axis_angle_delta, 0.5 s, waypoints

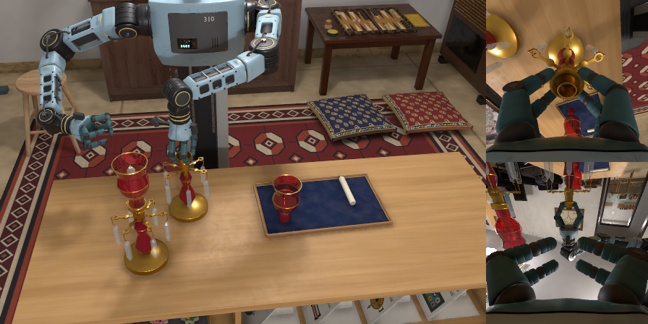R 409 -290 257, 40 92 -1, -92 40 0, 24, tips 19 -20 109, 19 20 109, -19 20 109, -19 -20 109. L 497 -68 223, -1 1 -100, -94 35 1, 32, tips 21 23 130, 19 -25 131, -19 -23 130, -19 23 131. Base. Camera 1660 -7 1118, -78 8 -62, 10 100 1

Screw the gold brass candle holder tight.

right position: 0.0 0.0 0.0; gripper: 2.3; thumb: 0.0 0.0 0.0; index: 0.0 0.0 0.0; middle: 0.0 0.0 0.0; ring: 0.0 0.0 0.0
left position: 0.0 0.0 0.0; rotation: -0.40 -0.15 0.91 0.5; gripper: 4.0; thumb: -0.1 0.4 0.0; index: 0.0 -0.4 0.0; middle: 0.0 -0.5 0.0; ring: 0.0 0.5 0.0
base: 0.0 0.0 0.0
